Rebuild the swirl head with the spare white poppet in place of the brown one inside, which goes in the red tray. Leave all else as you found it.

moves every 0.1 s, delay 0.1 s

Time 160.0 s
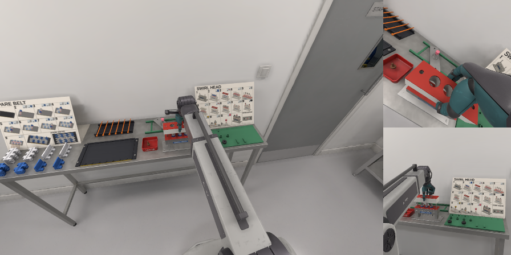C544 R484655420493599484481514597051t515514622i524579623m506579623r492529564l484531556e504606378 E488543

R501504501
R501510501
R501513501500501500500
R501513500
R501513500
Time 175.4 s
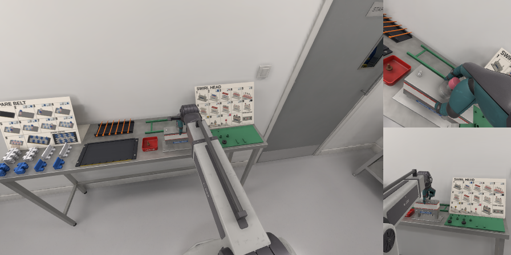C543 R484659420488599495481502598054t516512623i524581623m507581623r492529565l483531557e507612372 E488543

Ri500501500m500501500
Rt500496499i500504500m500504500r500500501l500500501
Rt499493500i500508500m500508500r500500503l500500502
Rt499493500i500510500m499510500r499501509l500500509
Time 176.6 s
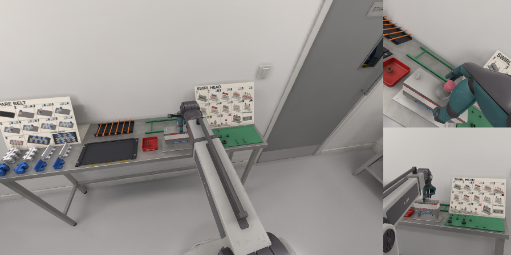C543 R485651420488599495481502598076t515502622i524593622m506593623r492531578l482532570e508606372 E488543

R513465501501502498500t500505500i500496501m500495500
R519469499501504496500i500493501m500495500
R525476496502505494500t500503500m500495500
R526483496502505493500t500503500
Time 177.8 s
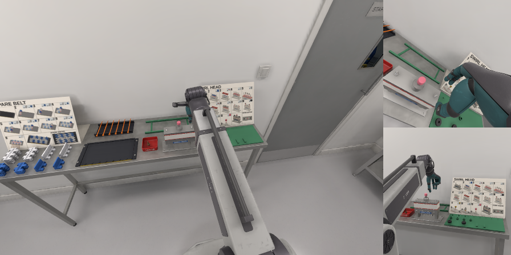C543 R499635418500600500490500600058t516511622i523585623m506584623r491531578l481533570e513593368 E488543

hold
R500501501
hold
hold
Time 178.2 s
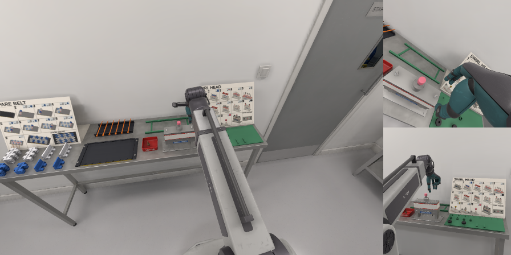C543 R499636418500600500490500600060t515510622i523585623m506585623r491531578l481533570e512593368 E488543

hold
R509502502t500502500i500498500m500497500
R519505503500498500500t500504500i500497500m500495500
R530508503500496500500i500497500m500495500
R539511503500494500500t500503500i500497500m500495500
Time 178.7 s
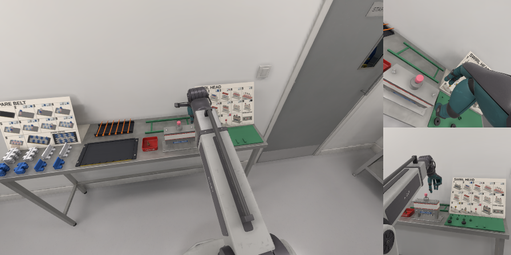C543 R504637419500600500488500599055t516513622i523583623m506581623r491531578l481533570e519594369 E488543

R546518503500493500500t499502500i500497500
R549526503500492500500t499502500i500497500
R541538500500492500500t500503500i500497500
R531547498500491500500t500501500i500502500
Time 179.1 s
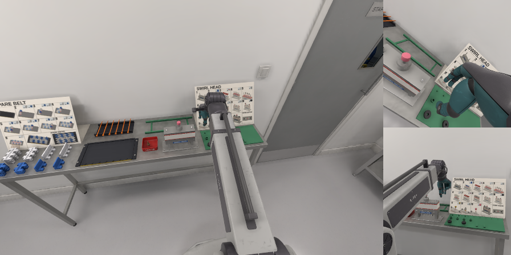C543 R523646420500600500478500597048t515515622i523580623m506577623r491531578l481533570e536603370 E488543

R519553495500492500500t500504500i500499500m500497500r501500498l501500500
R511554495500494500500t500499500m500499500r500500499
R505550495500496499500t500501500i500497500
R503542497500497499500t500503500i500500499m500499500
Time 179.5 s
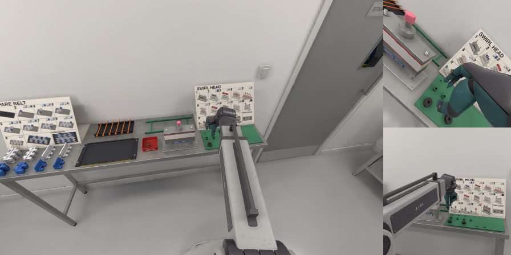C543 R530668418499600500467500595045t515517622i523579623m506576623r491532578l482532570e542621368 E488543

R502532499t501513498i500496500m500495499r500499496l501499498
R501523500t500499500i500499500m500501500r501500500l500500501
R500513500t500496500r500500501
Rr500500501
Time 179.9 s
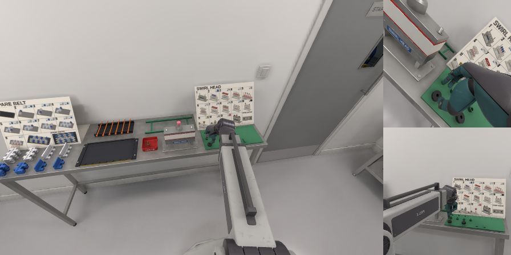C543 R530680418500600500466500594038t515522621i523576623m506575622r492531577l482532570e543629368 E488543

R500500501
hold
hold
hold
R500507500t500501500i500499500m500499500
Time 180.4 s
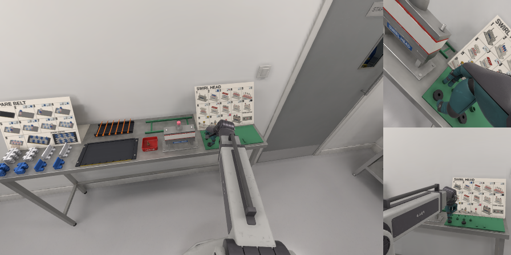C543 R530681418500600500466500594044t515518622i523577623m506577623r491531578l481532571e543629368 E488543

R500513500t500502500i500498500
R501516500i500499500
R501514500t500509499i500496500m500496499r500499498l501500498
R500512500t500502500i500499500m500498500r500500499l501500500
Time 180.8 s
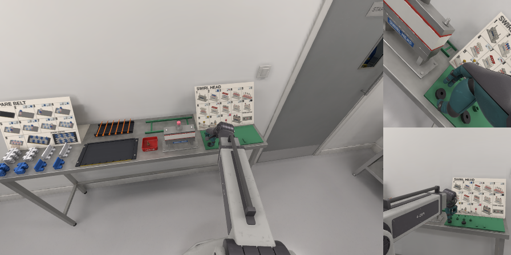C543 R530686417500600500466500594041t515520622i523575623m506576623r491531578l481532570e543634368 E488543

R500510501t500506499i500496499m500496499r500500499l501500500
R500507501t500497501i500501500m500501501r500500501l500500501
hold
hold
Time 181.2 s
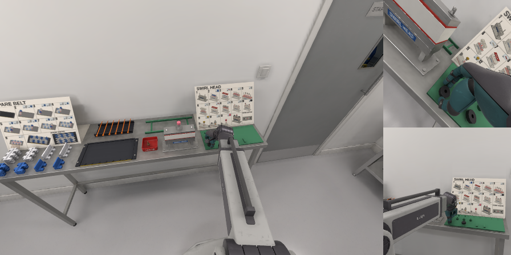C543 R530689417500600500466500594036t515522622i523574623m506574623r491531578l482532570e543636368 E488543

Rt500501500i500499500m500498500
Rt500505500i500495500m500494500
hold
Rt500505500i500495500m500495500
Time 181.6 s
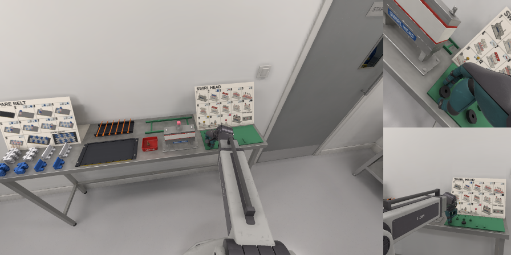C543 R530689417500600500466500594029t515525622i523570623m506569623r491531578l481532570e543636368 E488543

Rt500504500i500495500m500494500
Rt500504500i500495500m500494500
Rt500499500i500495500m500500499
Rt500505498i500498499m500497498r500500499
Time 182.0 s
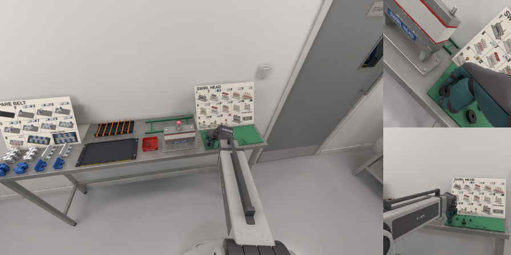C543 R530689417500600500466500594025t515526623i524566623m506566624r491531578l481532570e543636368 E488543

Rt501514496i499495499m500493497r500499497l501500498
Rt501517494i499494498m500491497r500499496l502499496
Rt501516495i499493498r500499496
Ri499492498r500499496l502500496
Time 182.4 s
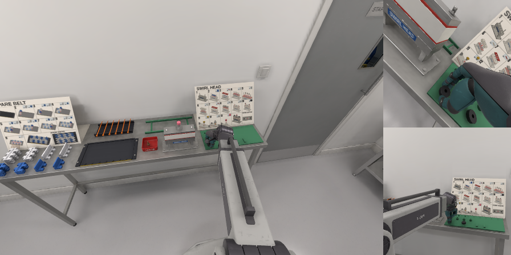C543 R530689417500600500466500594022t515529621i524566623m507566623r492530575l483531567e543636368 E488543

Rr500499496l502500496
Rr500499496l501500496
Rr500499496l501499496
R500499501r500499496l500499496
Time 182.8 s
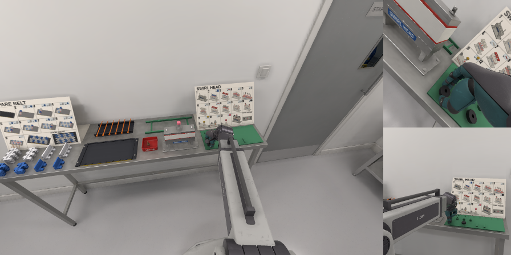C543 R530689417500600500466500594022t515529622i524565623m507566623r492529570l484530561e543636368 E488543

R500491501r500499496l500500497
R500481501r500499496
R498470501
R495462500t502515496r500500497l500501499
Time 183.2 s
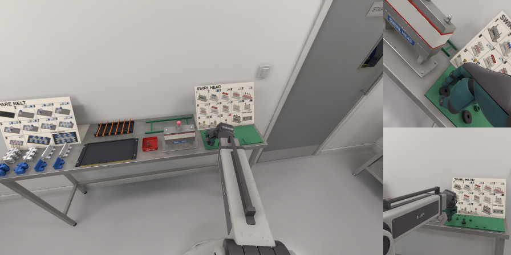C543 R530682417500600500466500594022t515529622i524565623m507566623r492528567l483531558e543630368 E488543

R490453500
R485447501t502517494i499491498m499490497
R481443501t502519494i499490498r500501498
R479443500500499501500t502521492i498489497m499489496r500501498
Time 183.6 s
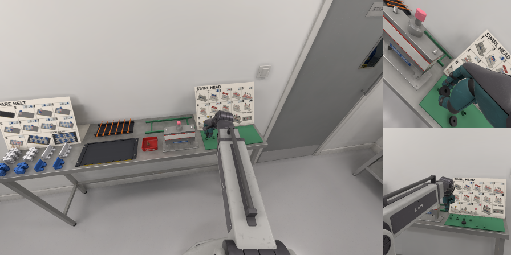C543 R524660417500600500466500594022t516529622i524565623m506565623r492528565l483531557e538613367 E488543

R472447499r500501498
R464454499
R453467497r500500498
R444481495
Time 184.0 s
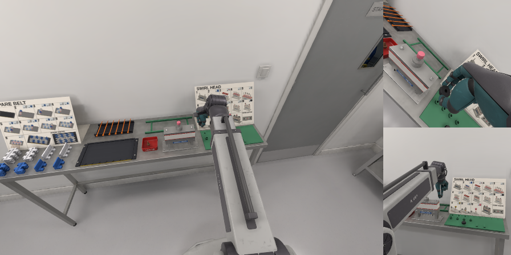C543 R510641416500600500465500594021t516529622i523566623m506565623r492529564l483531557e526597367 E488543

R440491494
R439495495
R441499499
R445503503
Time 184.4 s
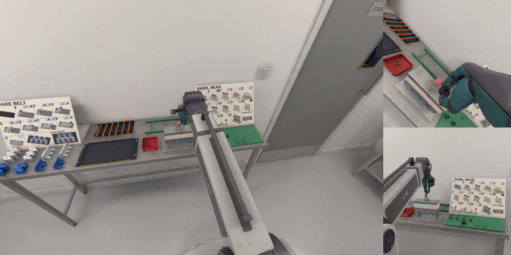C543 R485638413500600500465500594021t516529622i523566623m506565623r492529564l483531557e506595366 E488543

R451508507
R458512510
R472517508
R484520505
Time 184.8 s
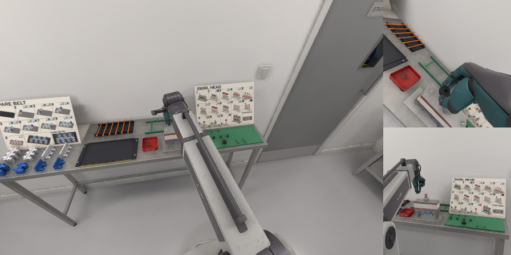C543 R467643416500600500465500594021t516529622i523566623m506565623r492529564l483531557e491599369 E488543

R494521502
R498519502t500514495i499492498m500492497l501500500
R501512501
hold
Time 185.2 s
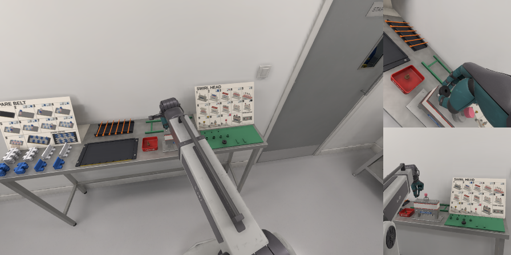C543 R465651416500600500465500594022t515528622i523565623m506565623r492529564l483531556e490605369 E488543

hold
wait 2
R501502501
R502504501
R502506501
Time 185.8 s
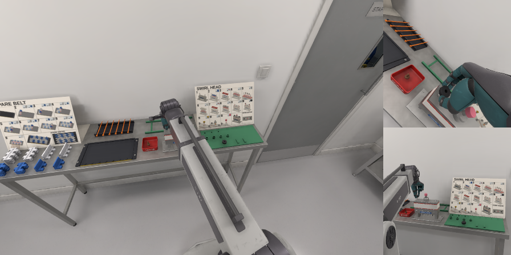C543 R465651416500600500465500594022t515528622i523565623m506565623r492529564l483531556e490606369 E488543

R501505501
R501503501
hold
hold
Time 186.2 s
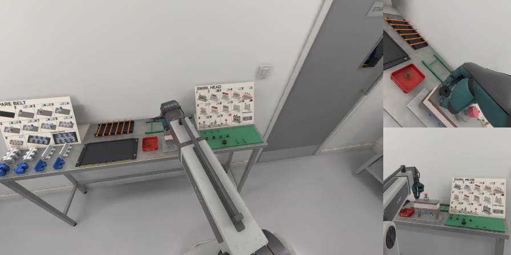C543 R466653416500600500465500594022t515528622i523565623m506565623r492529564l483531556e490607369 E488543

hold
R500501501
R500503500500504500500
R501503500500522500500
R501501501500543500500
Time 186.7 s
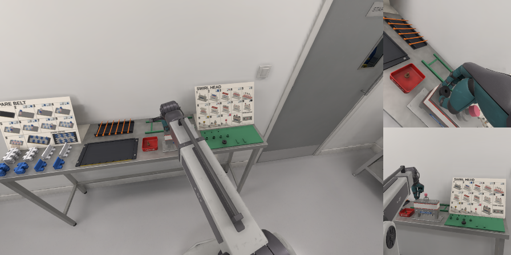C543 R465654416499600500485500599022t514528621i523565623m506565623r492529564l483531556e487607368 E488543

R501501501500554500500t503517494i499491498
R501500501500557499500t503519494i499490498m500490497
R501500501500558499500t503521493i499489498m500489496
R501500501500554499500t502516495i499492498m500492497
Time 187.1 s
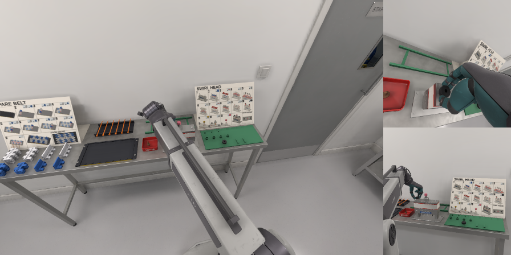C543 R466653416499600500553500585021t515529622i524565623m506565623r492529564l483531556e469607370 E488543

R501500501500535499500t501505498i499497499m500497499r500500499
R501500501499514499500t500500499i499501500m500501500r500500501
Rt500499500i500501500r499500500
Ri500501500m500501500r500500499
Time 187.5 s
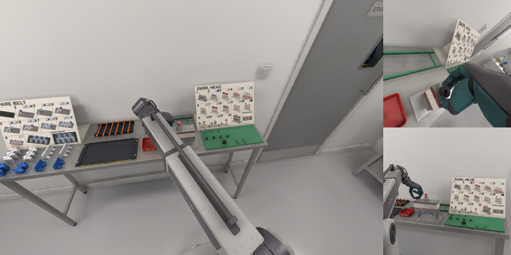C543 R466653416500600500576500565025t514527621i524566623m506566623r492529564l483531556e462607375 E488543

R501500501500500500500t501500500i500501500r500500499
Rt501498500i500503500m499503500
Rt501494500i500506500m499508499r500500503l500499504
Rr500499505l499500505
Rt500497500i500504500m500504500r499501508l499500509
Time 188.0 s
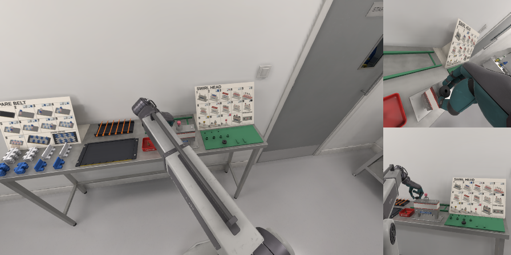C543 R466653416500600500576500565034t515523622i524571623m506572623r493528566l483531558e462607375 E488543

R501500501500496500500l500500505
R501500501500478500500m501500500r499501504l500500506
R501500500499457500500r500501503l500500505
R502499500499446501500r500501503
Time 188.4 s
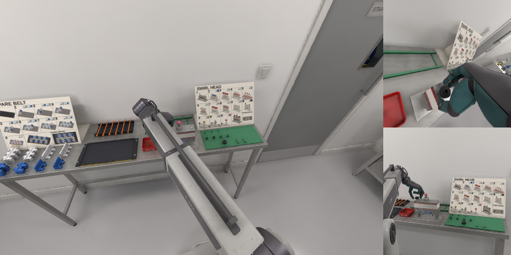C543 R466654416500600500561500579038t515521622i524574623m506574623r492529574l482531566e468607371 E488543

R501499500500443501500r500501502l500501502
R501499501501443501500r500501502l500501502
R501499501501447501500
R501499501501466501500l500501502
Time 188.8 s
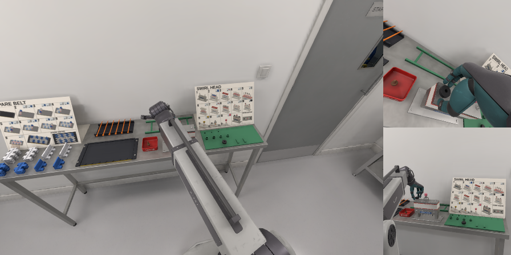C543 R465654416501600499486501599038t515521622i524574623m507574623r492531577l482531569e487607369 E488543

R501499501501486502500
hold
hold
R491501508
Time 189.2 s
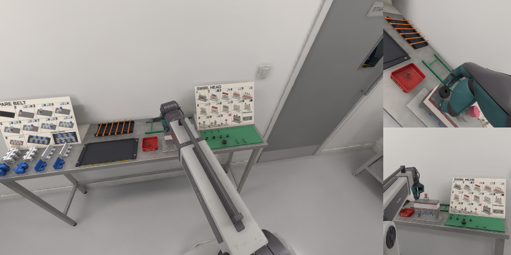C543 R465653416500600500465500594038t515521622i524574623m507574623r492531578l482532570e490607369 E488543

R482501514
R482501518
R488501518
R497501519t500508499
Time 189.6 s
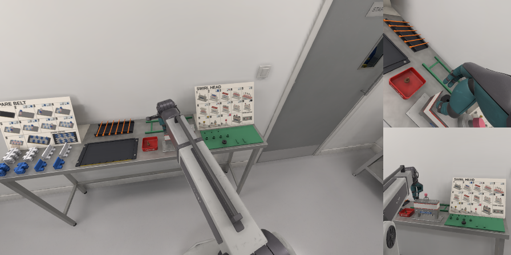C543 R459654421500600500466500594044t516515622i524574623m507574623r492531578l482532570e484607376 E488543

R505500518t498509499
R513500515t497508499
R518500510t495505500
R520501501t493501500
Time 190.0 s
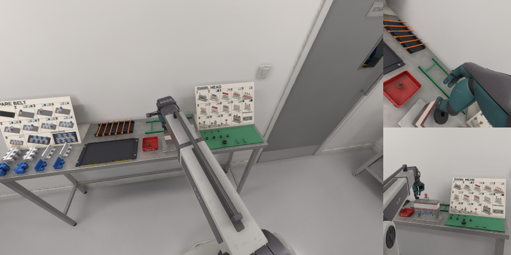C543 R461654427500600500466500594033t519526621i524574623m507574623r492531578l482532570e487607381 E488543

R518501493t494497501
R512500487t497495501
R506500484t499492501
R497500483t501491501
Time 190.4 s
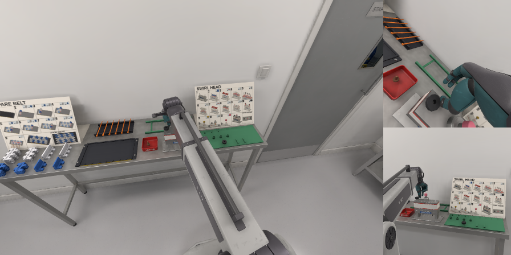C544 R467654424499600500465500594031t511528621i524574623m507574623r492531578l482532570e491608376 E488543

R490500486t503491501
R483500492t506492502
R480500499t510497501
R482500507t512503501
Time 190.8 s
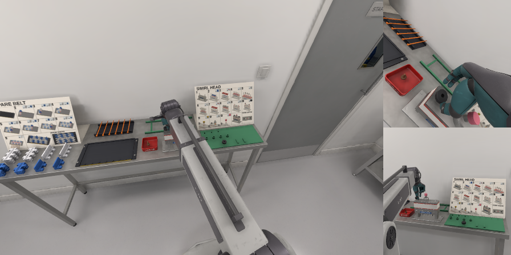C543 R463654420500600500465500594046t508513622i524574623m507574623r492531578l482532570e486608373 E488543

R488500514500500500500t509508500
R496501518t505510499
R504501519t501509499
R512500515t499506499
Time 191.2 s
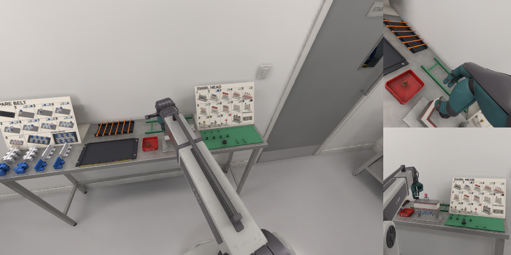C543 R459654425500600500465500594041t521518623i524574623m507574623r492531578l482532570e484608379 E488543

R517500509t496504499
R519500501t494501499
R518500493t493497500
R513501487t493494501
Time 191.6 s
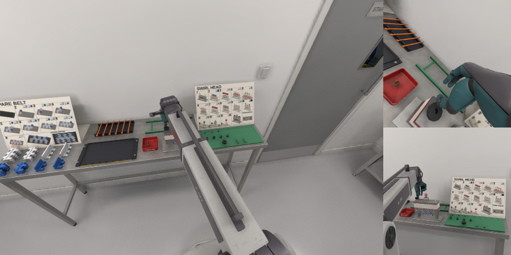C544 R465654427500600500465500594030t519529620i524574623m507574623r492531578l482532570e489607379 E488543

R506501483t495491502
R497501482t498488503
R490500484t501488502
R483500491t506489502
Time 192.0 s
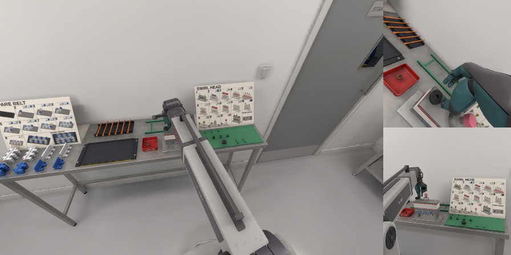C544 R466654421500600500465500594036t507524621i524574623m507574623r492531578l482532570e489608373 E488543

R480500498t510494501
R482501507t511501501
R487501514t510506500
R496501518t505509499
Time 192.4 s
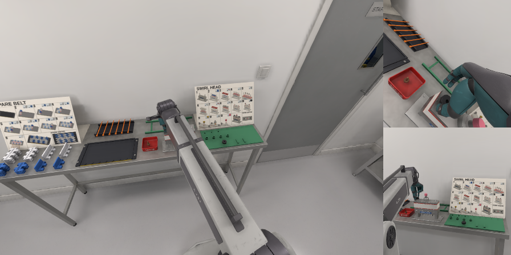C543 R459654421500600500465500594048t516511623i524574623m507574623r492531578l482532570e484608376 E488543

R504500518t501510499
R512500514t499507499
R518500509t496506499
R520500501t494503499
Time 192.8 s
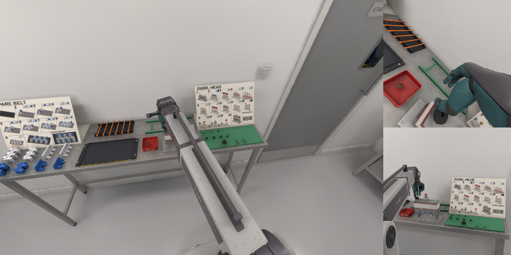C543 R462654428500600500466500594034t522525621i524574623m507574623r492531578l482532570e486607380 E488543

R518501494t492499500
R513501487t492494501
R506501483t494491502
R497501482t497489502
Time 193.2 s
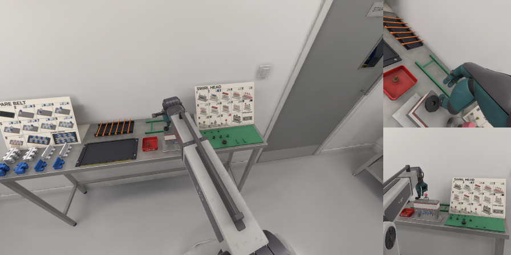C544 R467654425500600500465500594029t513530620i524574623m507574623r492531578l482532570e491608376 E488543

R490501484t501489502
R484500490t505490502
R480500497t510494502
R482500507t512501501
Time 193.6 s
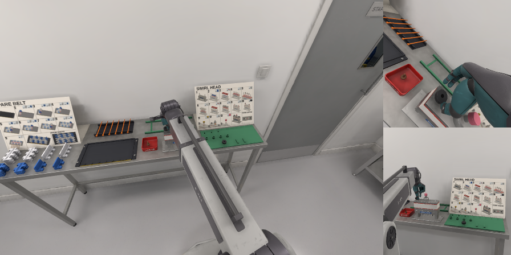C543 R463654420500600500465500594046t506513622i524574623m507574623r492531578l482532570e486608373 E488543

R487501514t512506500
R496501518t507510499
R504501518t502511499
R512500514t499508499
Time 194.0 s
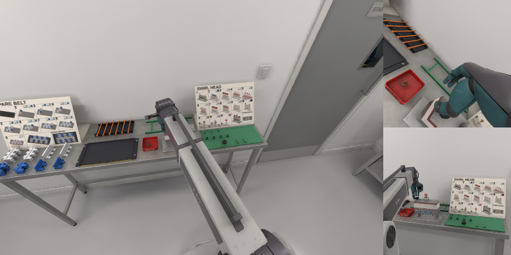C543 R459654425500600500465500594042t521517623i524574623m507574623r492531578l482532570e484608379 E488543

R517500509t496506499
R520500501t494503499
R518501494t492499500
R513501487t492495501
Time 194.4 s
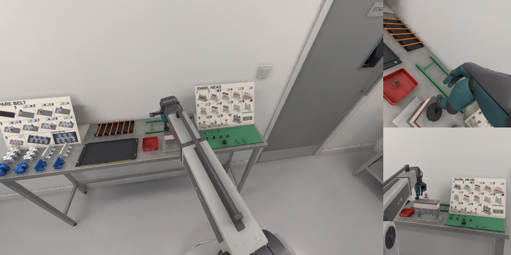C544 R465654427500600500465500594030t520529620i524574623m507574623r492531578l482532570e489608379 E488543

R506501482t494491502
R497501482t497489502
R491500483t501488502
R493500484t506489502
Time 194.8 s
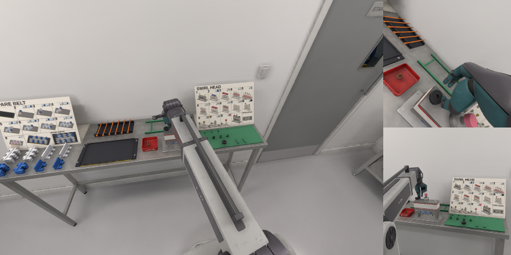C544 R466654421500600501465500594035t506525621i524574623m507574623r492531578l482532570e489608373 E488543

R498500484t510494502
R502500490t509499501
Rt503503500
Rt500505499
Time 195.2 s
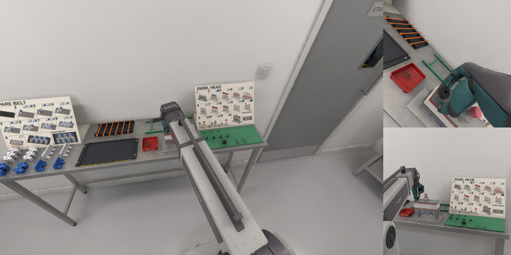C543 R465654416500600501465499594043t516516623i524574623m507574623r492531578l482532570e490608369 E488543

hold
R500500501500496500500
R501500501499478500500
R501501501499459500500
